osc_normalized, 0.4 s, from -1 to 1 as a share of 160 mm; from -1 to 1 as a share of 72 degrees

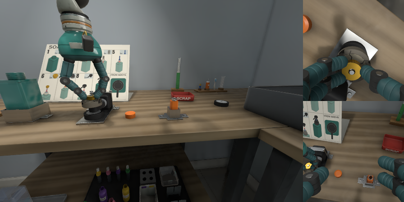R 408 99 298, 58 49 -65, 65 -76 0, 62, tips 0 -40 145, 12 39 146, -12 39 146. L 381 314 79, 2 1 -100, -88 48 -1, 16, tips 0 17 145, 12 -15 146, -12 -17 147. Base. Head 24 17. Camera 180 37 146, 88 39 -29, 40 -91 0

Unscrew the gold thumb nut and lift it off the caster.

[0.000, 0.000, 0.000, 0.000, 0.000, 0.000, 0.02, 0.000, 0.000, 0.000, 0.000, 0.000, 0.000, 0.000, 0.000, 0.000, 0.001, -0.007, 0.002, -0.009, -0.007, 0.654, 0.98, 0.000, 0.000, 0.000, 0.000, 0.008, -0.004, 0.000, 0.007, -0.003, 0.000, 0.000, 0.000, 0.000, 0.000]
